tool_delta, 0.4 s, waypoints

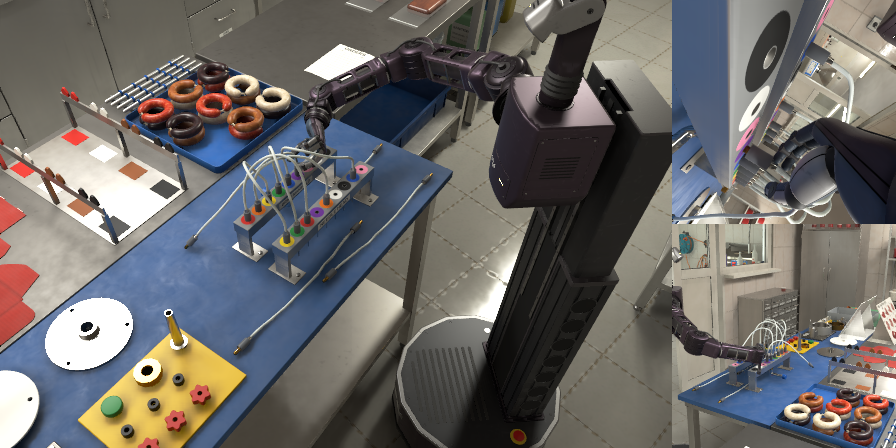R -95 930 1077, -74 24 -63, 65 0 -76, 20, tips 12 23 105, 20 56 105, 6 55 105, -8 34 54, -18 33 50. Base. Camera 1077, 0 73 68, 100 0 0

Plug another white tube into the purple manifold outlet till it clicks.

R500500500500500500489t500506500i500495500m500495500r500500501l500501500 B500500500
